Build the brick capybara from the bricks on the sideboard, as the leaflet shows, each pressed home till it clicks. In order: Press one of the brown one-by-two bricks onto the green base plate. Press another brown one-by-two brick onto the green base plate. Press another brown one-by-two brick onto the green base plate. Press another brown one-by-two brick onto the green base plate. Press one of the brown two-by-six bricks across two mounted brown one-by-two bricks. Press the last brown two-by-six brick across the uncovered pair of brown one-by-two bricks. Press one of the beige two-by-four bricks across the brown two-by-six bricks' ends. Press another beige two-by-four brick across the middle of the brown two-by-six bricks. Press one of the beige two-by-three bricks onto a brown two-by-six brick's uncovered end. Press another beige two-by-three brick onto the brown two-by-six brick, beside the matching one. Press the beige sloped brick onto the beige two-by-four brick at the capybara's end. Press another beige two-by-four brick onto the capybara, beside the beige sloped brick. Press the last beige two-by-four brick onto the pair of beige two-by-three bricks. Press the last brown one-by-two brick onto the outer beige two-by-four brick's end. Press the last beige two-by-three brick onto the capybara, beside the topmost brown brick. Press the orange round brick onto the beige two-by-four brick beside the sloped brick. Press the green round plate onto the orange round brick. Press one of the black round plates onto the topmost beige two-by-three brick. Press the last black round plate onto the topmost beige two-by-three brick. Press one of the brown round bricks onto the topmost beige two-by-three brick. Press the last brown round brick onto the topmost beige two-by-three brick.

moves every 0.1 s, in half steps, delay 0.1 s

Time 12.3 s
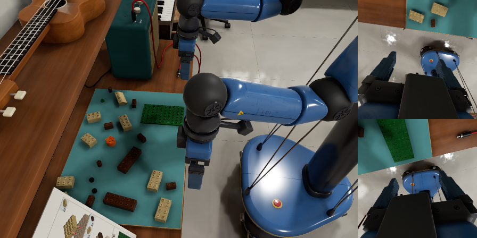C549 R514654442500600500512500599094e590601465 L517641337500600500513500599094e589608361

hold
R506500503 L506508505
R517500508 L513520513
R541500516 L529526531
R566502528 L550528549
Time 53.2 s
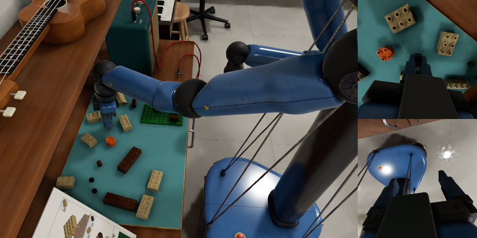C549 R555695442500600500507500600094e635638436 L443694413486599496471500596014e516620372

L545470483500510500500
L568476478500514500500
L591484483500520500500
L606492496498524500500
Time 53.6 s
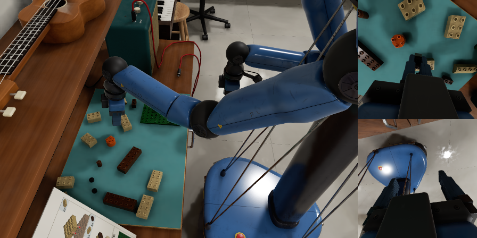C549 R555695442500600500507500600094e635638436 L454687409486599498480499598014e526632366

L611500517498526498500
L605504538500524498500
L589508552500522500500
L574510558500522500500
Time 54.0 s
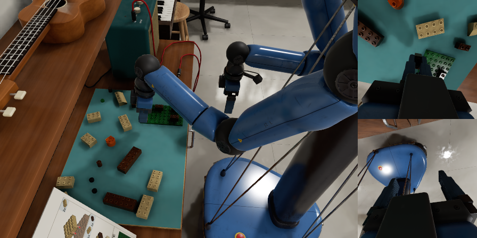C549 R555695442500600500507500600094e635638436 L478687414486599500498500600014e543643361

L549508548500516498500
L528506530500508498500
L512502514500504500500
L503500505
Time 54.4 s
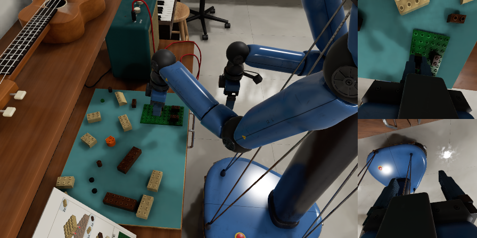C549 R555695442500600500507500600094e635638436 L487689423486599501508500600014e547644363

hold
hold
L500506500
L500512500500498500500
L500518500
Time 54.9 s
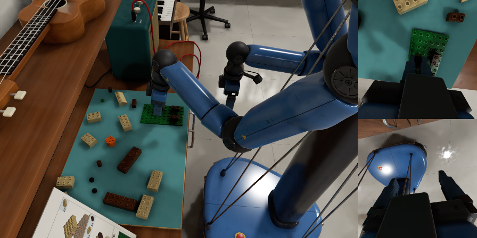C549 R555695442500600500507500600094e635638436 L487690423486599501509500600014e548644363

L500522500
L500520500
L500516500
L500510500
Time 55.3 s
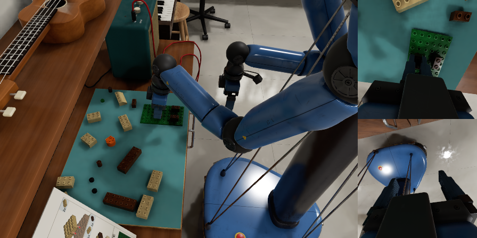C549 R555695442500600500507500600094e635638436 L487694423486599501508500600014e548644363

L500506500
hold
hold
L500508500
